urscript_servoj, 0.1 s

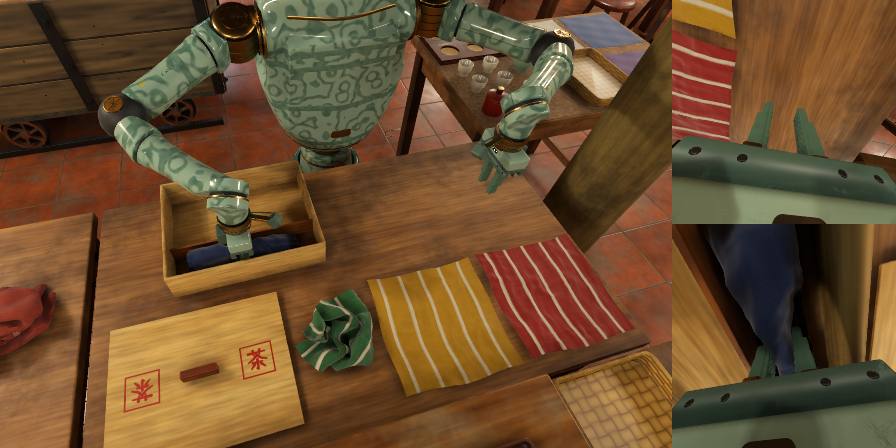R joints 76 62 -81 106 105 -97 -15, 467 -328 21, 1 0 -100, 100 -3 1, 20. L joints 94 51 -81 104 126 -116 1, 501 252 144, 0 0 -100, -100 1 0, 28. Torso joints 269. Base. Camera 1003 -285 813, -57 19 -80, 28 96 3
servoj([1.3288, 1.0872, -1.4155, 1.8488, 1.8307, -1.6876, -0.2605]) # right
rq_move(208) # right
servoj([1.6450, 0.8828, -1.4146, 1.8120, 2.2025, -2.0306, 0.0234]) # left
rq_move(190) # left
set_torso([0.269])
set_base([0.000, 0.000, 0.0000])

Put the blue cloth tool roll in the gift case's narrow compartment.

servoj([1.3320, 1.0846, -1.4157, 1.8453, 1.8199, -1.6868, -0.2340]) # right
rq_move(178) # right
servoj([1.6451, 0.8822, -1.4147, 1.8112, 2.2026, -2.0308, 0.0231]) # left
set_base([0.000, 0.000, 0.0001])
